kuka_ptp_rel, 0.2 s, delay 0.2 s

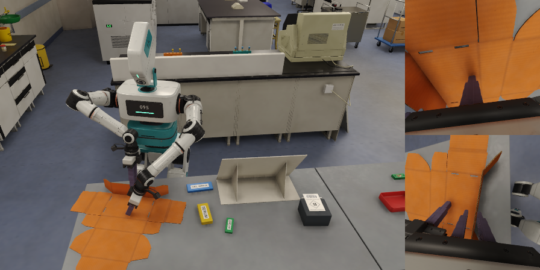R joints 116 6 -121 104 -81 58 1, 423 3 98, 19 0 -98, -98 -1 -19, 27. L joints 97 15 -127 70 -47 43 -55, 547 12 18, 2 -42 -91, 100 2 2, 0. Torso joints 308. Base. Camera 1526 519 1164, -83 -12 -55, -15 99 1

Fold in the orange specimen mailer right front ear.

R: PTP_REL {A1 0.11, A2 7.31, A3 -3.63, A4 7.56, A5 -1.75, A6 -2.77, A7 -0.89}
R: GRIP(17.7)
L: PTP_REL {A1 -0.04, A2 -0.10, A3 -0.03, A4 -0.07, A5 -0.02, A6 -0.01, A7 0.05}
